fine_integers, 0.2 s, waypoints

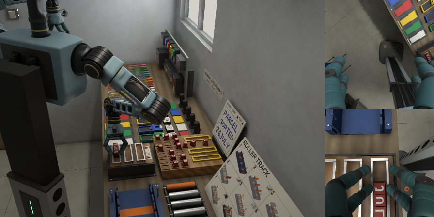R 164 -219 48, -38 -26 -89, -57 82 1, 30, tips 19 -23 131, 19 23 131, -19 19 129, -19 -19 129. L 352 213 464, 0 0 -100, 0 -100 0, 112, tips 19 66 131, 19 -66 131, -19 -66 131, -19 66 131. Base. Camera -768 -871 911, 79 36 -49, 42 -91 2
16435,-21901,4823,8024,-25548,1853,3003,1857,-2286,13079,1857,2336,13079,-1857,1877,12904,-1857,-1920,12926,35228,21336,46403,31410,17,-40,11170,1857,6611,13104,1857,-6607,13105,-1857,-6606,13105,-1857,6615,13101,0,0,0

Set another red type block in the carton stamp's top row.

17090,-22475,6899,8008,-25585,1951,3013,1857,-2294,13075,1857,2349,13073,-1857,2194,13095,-1857,-2320,13126,35206,21324,46410,31413,11,-33,11170,1857,6611,13104,1857,-6607,13105,-1857,-6607,13105,-1857,6615,13101,-1,1,0
